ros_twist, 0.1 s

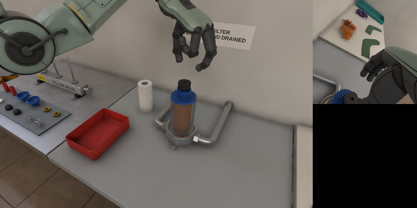R 462 -404 293, 0 0 -100, -45 -89 0, 52, tips 20 20 149, 31 92 150, 8 91 150, -13 48 80. Camera -37 -446 504, 78 22 -59, 26 -97 -2

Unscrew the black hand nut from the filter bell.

twist: {linear: {x: -0.003, y: 0.017, z: -0.065}, angular: {x: 0.00, y: 0.00, z: 0.00}}
gripper: {position: 0.052}
thumb: {thumb_x: 0.000, thumb_y: 0.000, thumb_z: 0.000}
index: {index_x: 0.000, index_y: 0.000, index_z: 0.000}
middle: {middle_x: 0.000, middle_y: 0.000, middle_z: 0.000}
ring: {ring_x: 0.000, ring_y: 0.000, ring_z: 0.000}
